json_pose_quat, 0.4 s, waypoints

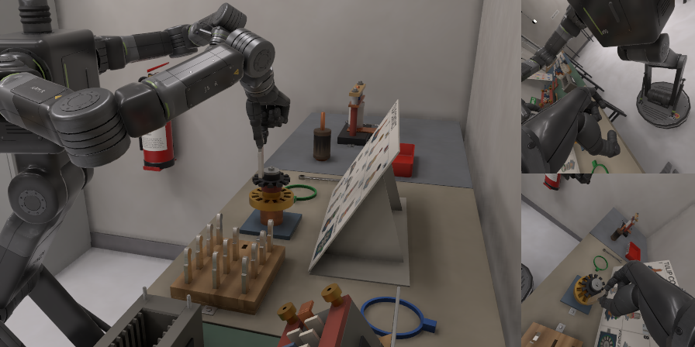R 507 -142 1128, 0 2 -100, 28 96 2, 3, tips 15 34 124, 16 60 125, 6 44 64, -10 41 57, -22 41 52. L 339 170 1152, 0 0 -100, 51 86 0, 30, tips 16 -16 107, 16 -78 108, 6 -43 74, -10 -40 66, -21 -39 59. Base. Camera 554 -1136 1430, -5 93 -36, 100 5 -1
{"right": {"position": [0.507, -0.142, 1.128], "rotation": [0.001, 0.142, 0.990, 0.009], "gripper": 0.003, "thumb": [0.015, 0.034, 0.124], "index": [0.016, 0.060, 0.125], "middle": [0.006, 0.044, 0.064], "ring": [-0.010, 0.041, 0.057], "little": [-0.022, 0.041, 0.052]}, "left": {"position": [0.339, 0.170, 1.152], "rotation": [0.000, -0.266, -0.964, 0.000], "gripper": 0.030, "thumb": [0.016, -0.016, 0.107], "index": [0.016, -0.078, 0.108], "middle": [0.006, -0.043, 0.074], "ring": [-0.010, -0.040, 0.066], "little": [-0.021, -0.039, 0.059]}, "base": [0.000, 0.000, 0.000]}

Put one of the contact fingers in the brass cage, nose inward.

{"right": {"position": [0.516, -0.124, 1.114], "rotation": [0.002, 0.143, 0.990, 0.010], "gripper": 0.000, "thumb": [0.017, 0.051, 0.119], "index": [0.019, 0.044, 0.119], "middle": [0.006, 0.045, 0.063], "ring": [-0.010, 0.042, 0.056], "little": [-0.021, 0.041, 0.052]}, "left": {"position": [0.339, 0.171, 1.152], "rotation": [0.001, -0.263, -0.965, 0.004], "middle": [0.006, -0.043, 0.073], "little": [-0.021, -0.039, 0.060]}, "base": [0.001, 0.000, 0.000]}
